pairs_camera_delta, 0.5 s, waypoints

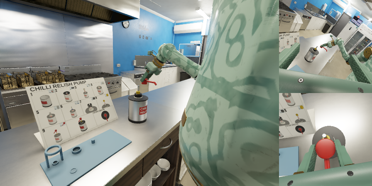R 31 -83 801, -54 64 55, 57 -20 80, 40. L -254 -200 178, 30 -19 93, 91 -23 -34, 110. Base. Camera 422, 3 -96 -28

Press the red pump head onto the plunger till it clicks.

R: position x=-36 y=+7 z=+24 grip=-10 | L: position x=-1 y=+0 z=+0 | base forward=+0 left=+0 turn_left=+0.0
